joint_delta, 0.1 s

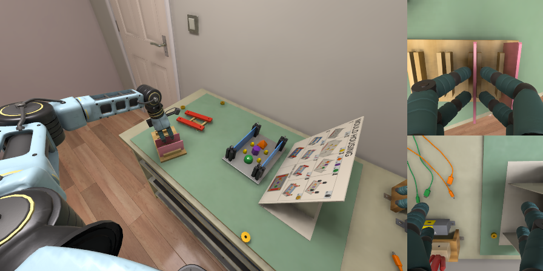R joints -25 119 30 108 116 -84 -46, 431 -339 274, 0 0 -100, 24 97 0, 112, tips 19 -66 131, 19 66 131, -19 66 131, -19 -66 131. L joints 83 70 -96 86 -88 70 -114, 507 413 85, 11 -9 -99, -62 -78 0, 10, tips 19 14 131, 19 -13 130, -19 -13 131, -19 13 131. Torso joints 702. Base. Head 27 45. Camera 126 37 605, 63 32 -71, 45 -89 0

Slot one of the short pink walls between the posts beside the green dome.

Ri500500500m500500500r500500500 L494496499495501493493503t500501500i500498501m500498501r500502501 B500500500
